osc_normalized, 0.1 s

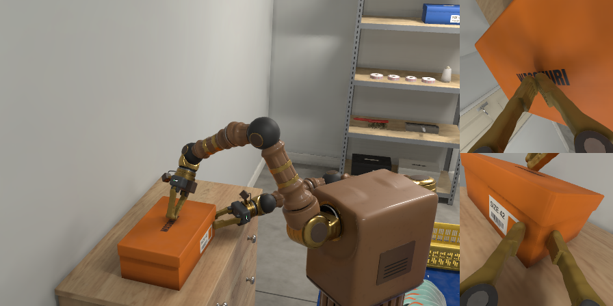R 344 409 1008, 3 100 -9, 100 -3 0, 33. L 317 572 1092, -33 52 -79, 42 -66 -62, 0. Camera -924 1060 1882, 80 -45 -40, -49 -87 1

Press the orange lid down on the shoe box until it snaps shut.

[0.000, 0.000, 0.000, 0.000, 0.000, 0.000, 0.45, -0.002, 0.000, -0.023, 0.000, 0.000, 0.000, 1.00]
